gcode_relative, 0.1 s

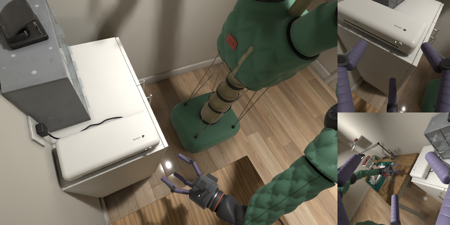R 443 -280 516, 67 74 -7, 71 -67 -23, 102. L 633 333 135, 42 -84 -34, -64 -54 54, 90. Camera 774 385 767, -30 -35 -89, -90 42 14

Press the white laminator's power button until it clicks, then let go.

T1 G91 G1 X0.0 Y0.0 Z0.0 A0.0 B0.0 C0.0 S102.0
